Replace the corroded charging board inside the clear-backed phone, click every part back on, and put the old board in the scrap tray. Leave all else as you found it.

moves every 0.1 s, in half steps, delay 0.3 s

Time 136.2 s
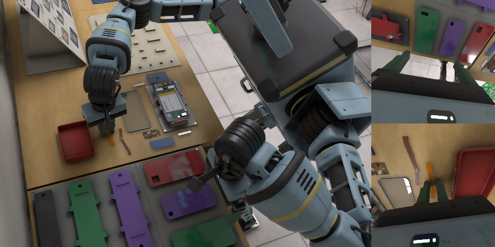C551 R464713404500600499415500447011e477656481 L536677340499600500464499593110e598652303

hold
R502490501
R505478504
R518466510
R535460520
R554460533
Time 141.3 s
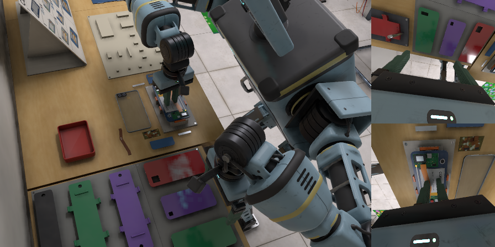C551 R509705433499600501416500445017e475648501 L536677340499600500464499593110e598652303

R479476476
R462476462500500500495
R447482444
R436488432e505498455
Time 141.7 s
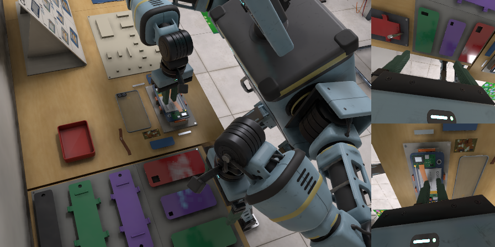C551 R506700429499600501416500445016e475646500 L536677340499600500464499593110e598652303

R434496427e507498448
R432502426e508504444
R432508426498500499500e510510440
R435518431
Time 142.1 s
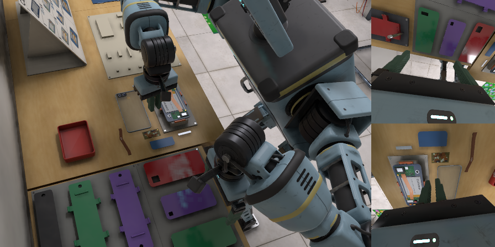C551 R492699414500600501416500445012e476646490 L536677340499600500464499593110e597652303

R444530441
R458536456499498502500
R475530475
R489522490
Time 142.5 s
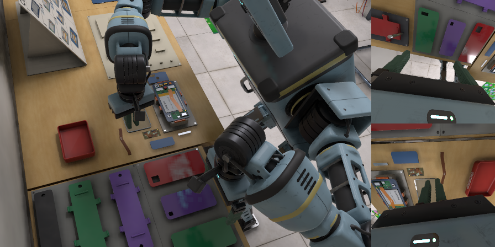C551 R480702401500600501416501445012e479649478 L536677340499600500464500593110e598652303

R497514497
R501508498
hold
hold
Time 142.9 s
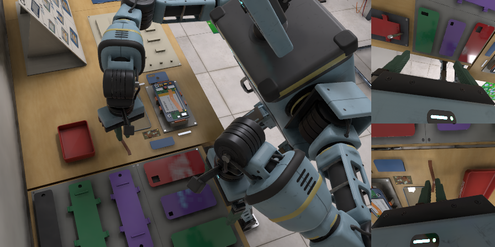C551 R477707397500600501417500445012e480652474 L536677340499600500464499593110e598652303

hold
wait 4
R497514501500502500500
R497526501
R498526499
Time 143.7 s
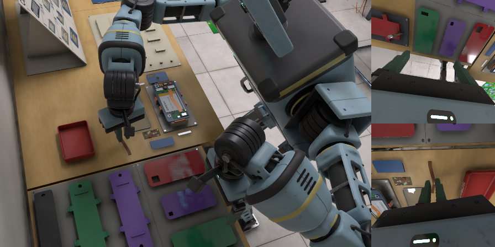C551 R477708397500600500417500445012e480652474 L536677340499600500464499593110e598652303

R500516500
R500510500
R500506500
R500504500
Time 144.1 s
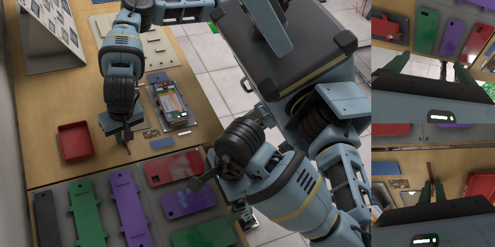C551 R476712397500600500416500445012e479655474 L536677340499600500464499593110e598652303

hold
hold
R500500500500500500496
hold
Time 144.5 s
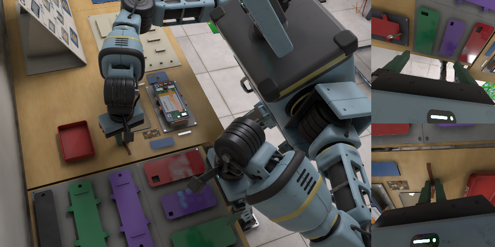C551 R476713397500600500416500445012e479655474 L536677340499600500464499593110e598652303

hold
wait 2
R500500500500500500497
hold
hold
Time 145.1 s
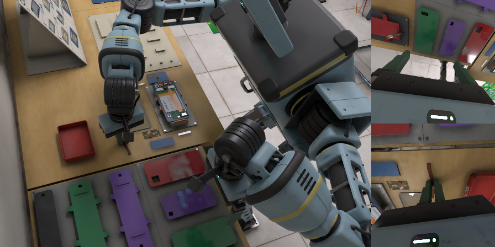C551 R476713397500600500416500445008e479655474 L536677340499600500464499593110e598652303

R502490501
R504478506
R512464515
R525456527
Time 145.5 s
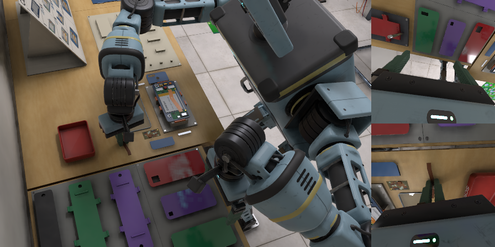C551 R477712397500600500416500445008e479655474 L536677340499600500464499593110e598652303

R541456548
R554462565
R562472572e489476564 Le500502500
R565482575e492482561
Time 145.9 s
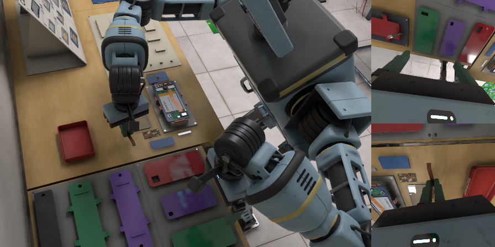C551 R484703405499600500416500445008e478650481 L536677340499600500464499593110e598652303

R567492576501500498500e494486561
R564498572
R556506565
R547512554
